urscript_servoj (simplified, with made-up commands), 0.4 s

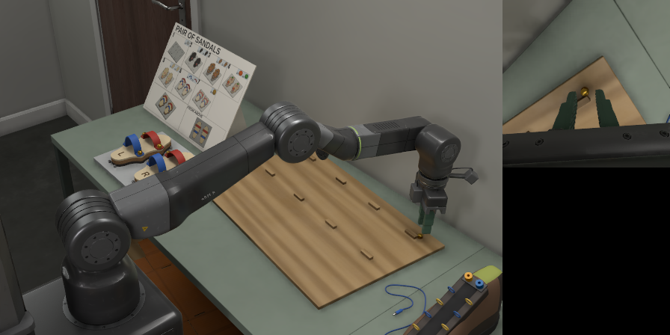R joints 11 83 14 0 83 25, 808 -207 54, 0 1 -100, -58 -81 0, 25. Torso joints 496. Base. Camera -298 -968 1071, 50 66 -55, 79 -61 -1
servoj([0.1877, 1.4538, 0.2483, 0.0044, 1.4413, 0.4309])
rq_move(197)
set_torso([0.496])
set_base([0.000, 0.000, 0.0000])

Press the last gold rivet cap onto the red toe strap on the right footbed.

servoj([0.1850, 1.4511, 0.2539, 0.0037, 1.4366, 0.4319])
set_base([0.000, 0.000, -0.0001])
